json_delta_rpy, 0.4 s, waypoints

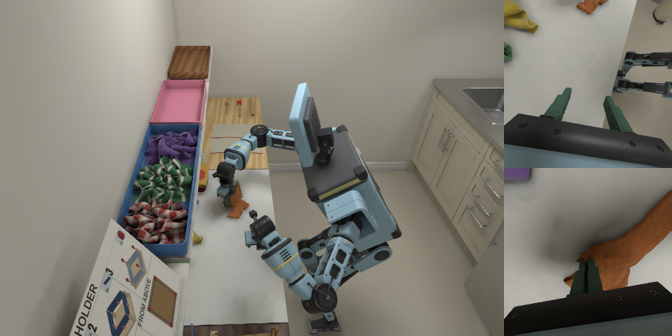R 555 -135 38, -1 1 -100, -54 -84 0, 4. L 430 271 191, 3 -42 -91, -100 -8 0, 60. Base. Camera 518 1239 1348, -5 -78 -62, -100 5 2

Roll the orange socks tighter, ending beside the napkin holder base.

{"right": {"position": {"x": -12.2, "y": 7.5, "z": 13.6}, "rotation": {"roll": 0.0, "pitch": 0.0, "yaw": 1.7}, "grip": 0.05}, "left": {"position": {"x": -0.1, "y": 0.0, "z": -0.1}}, "base": {"forward": -0.1, "left": 0.1, "turn_left": 0.0}}
